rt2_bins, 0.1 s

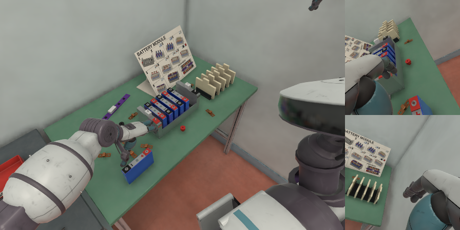R 476 -545 546, 0 0 -100, 100 0 0, 119, tips 21 -13 152, 30 130 154, 6 130 155. L 554 240 158, 2 -1 -100, -43 90 -1, 119, tips 22 36 139, 30 -151 138, 6 -151 140. Base. Camera 101 331 850, 58 -32 -75, -50 -87 -2

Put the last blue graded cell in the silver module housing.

0 128 128 128 128 128 128 0 128 128 128 128 128 128 128 128 128 124 133 123 127 129 122 0 128 128 128 128 128 128 128 128 128 128 128 128
